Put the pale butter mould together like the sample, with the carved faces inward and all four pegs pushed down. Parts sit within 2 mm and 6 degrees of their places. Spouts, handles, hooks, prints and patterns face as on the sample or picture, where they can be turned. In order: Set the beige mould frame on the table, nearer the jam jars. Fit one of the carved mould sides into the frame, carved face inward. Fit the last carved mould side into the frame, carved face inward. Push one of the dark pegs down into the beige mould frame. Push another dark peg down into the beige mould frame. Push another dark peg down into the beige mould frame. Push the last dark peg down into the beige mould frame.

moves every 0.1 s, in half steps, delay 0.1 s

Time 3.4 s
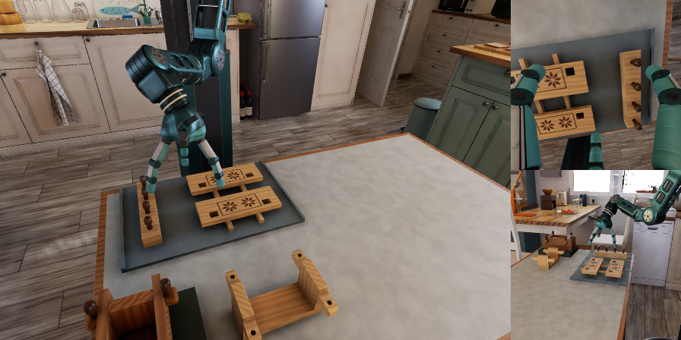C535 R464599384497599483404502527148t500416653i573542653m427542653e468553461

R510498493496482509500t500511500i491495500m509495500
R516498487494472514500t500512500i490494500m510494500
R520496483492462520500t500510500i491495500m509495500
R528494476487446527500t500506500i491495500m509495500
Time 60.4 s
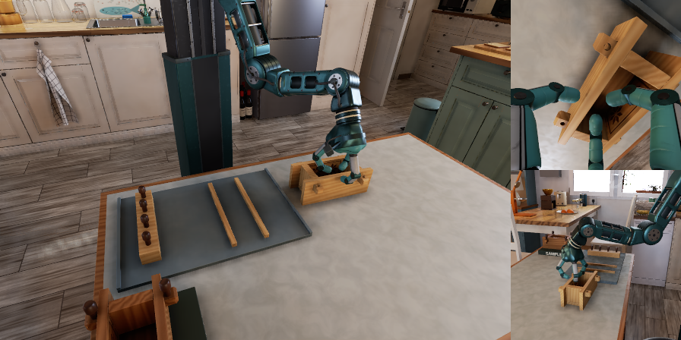C535 R560616413497600505469495595040t500467637i522513635m477513635e508565472

Ri502501501m498501501
hold
hold
R500492500t500502500i497498500m503498500
R495482498i497499499m502499499
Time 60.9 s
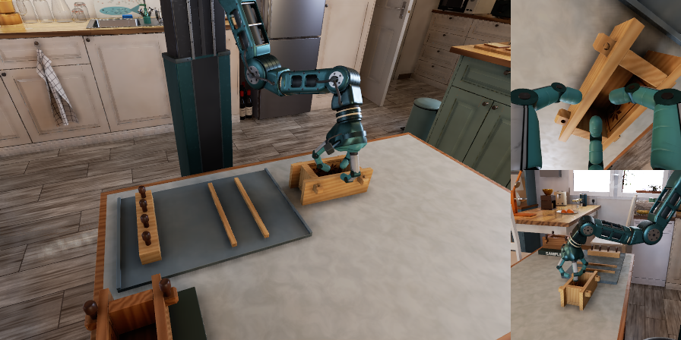C535 R560615413497600505469495595041t500471636i525514637m475514636e508565471

R481474494494504496500t500508497i490494495m510494495
R461474489488510490500t500501499i498499499m502499499
R437478483481516485500t500506497i492495496m508495496
R417482479476520483500t500499502i504502503m497502503
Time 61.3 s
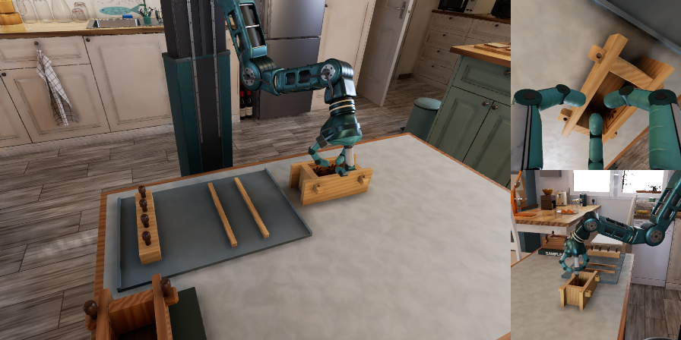C535 R555610411502600499473501596029t500475635i519511634m481511634e505567473

R402488476473524482500t500499502
R392490474471528483500i505503503
R390492473475528486500
R391492475478528489500
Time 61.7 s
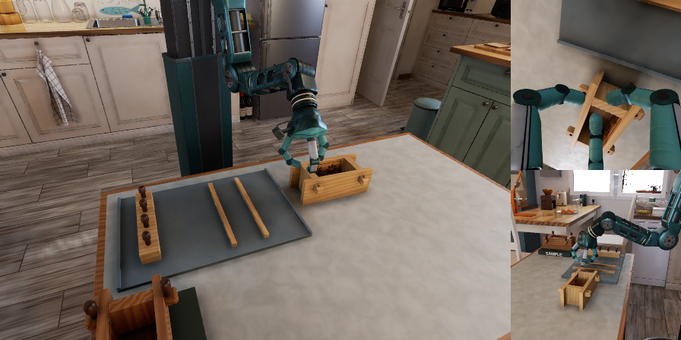C535 R535607405512597479492522597033t500475636i521512636m479512636e491573484

R389494476482530491500
R389496476484530495500
R390498478489530497500
R389498481493530499500
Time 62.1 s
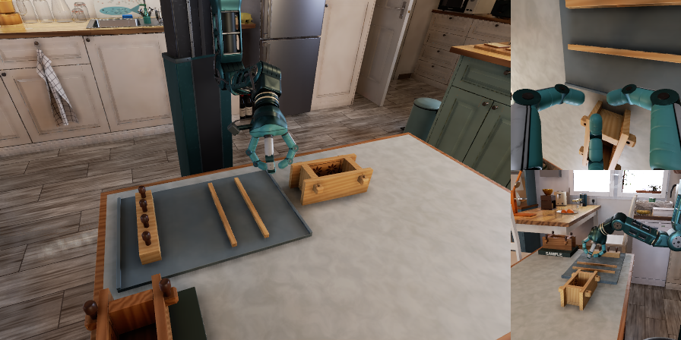C535 R512606400513593465513534593034t500474637i522513636m478512637e482574494

R388498483496532500500
R386500484498532501500
R387502486502532499500
R388504488504532500500
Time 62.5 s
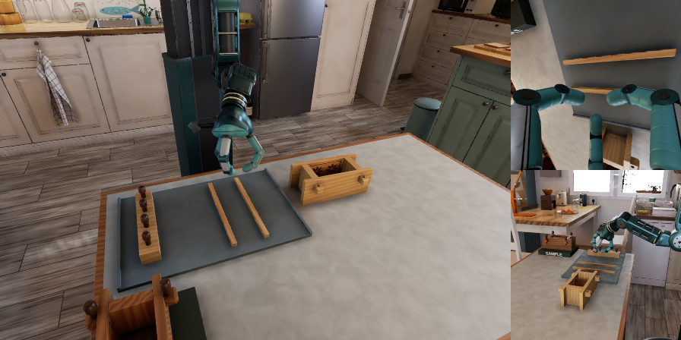C535 R489605396505592461534535587034t500474637i522513636m478512637e480575497

R388504488510532502500
R387504490514532502500
R387506490519532502500
R388508492524530499500
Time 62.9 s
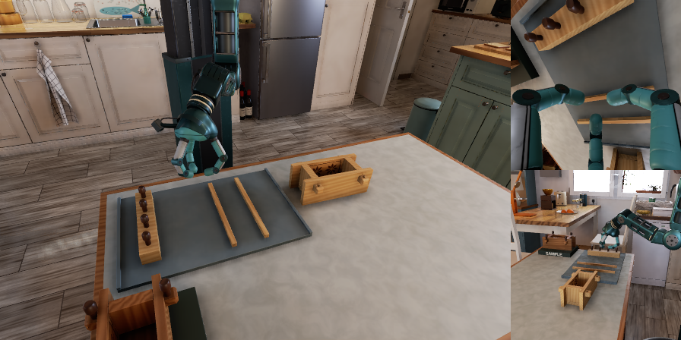C535 R465606394498595468553529580034t500474637i522513636m478512637e479574492

R388508492528528497500
R388512492530528493500
R396518495532526493500
R409524497529520492500
